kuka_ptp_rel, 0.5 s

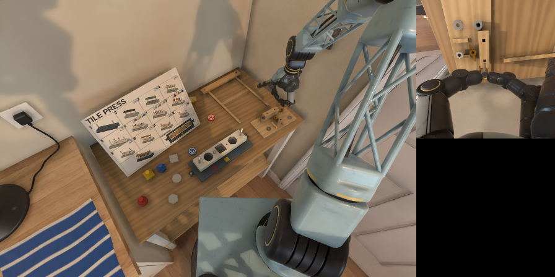R joints 20 35 13 110 -12 36 -28, 677 -114 914, 2 0 -100, 88 48 1, 6, tips 0 -17 158, 30 114 166, 0 12 160, -30 112 167. Torso joints 510. Base. Head 1 59. Camera 9 205 1646, 52 1 -85, 2 -100 0

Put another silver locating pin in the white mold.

PTP_REL {A1 -6.40, A2 -11.60, A3 -0.24, A4 9.94, A5 4.04, A6 1.40, A7 13.47}
GRIP(0.0)
SET_index({index_x 0.0, index_y -6.3, index_z 3.7})
SET_middle({middle_x 0.0, middle_y -1.0, middle_z -0.3})
SET_ring({ring_x 0.0, ring_y -11.1, ring_z 6.5})
